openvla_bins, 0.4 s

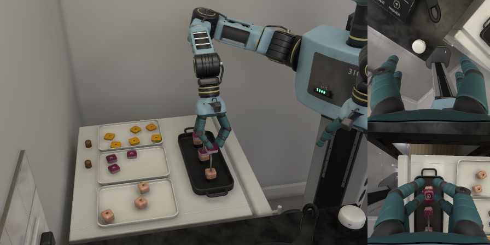R 86 57 1113, 10 98 17, -98 13 -17, 15, tips 19 -15 131, 19 15 131, -19 16 131, -19 -16 131. L 386 64 887, 1 83 56, -71 -38 59, 112, tips 19 66 131, 19 -66 131, -19 -66 131, -19 66 131. Base. Camera 837, -1 -83 -56

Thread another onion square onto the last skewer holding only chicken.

129 158 148 128 128 128 16 128 132 128 128 123 128 128 124 127 128 133 127 128 128 128 128 128 128 255 128 128 128 128 128 128 128 128 128 128 128 128 128 128 128
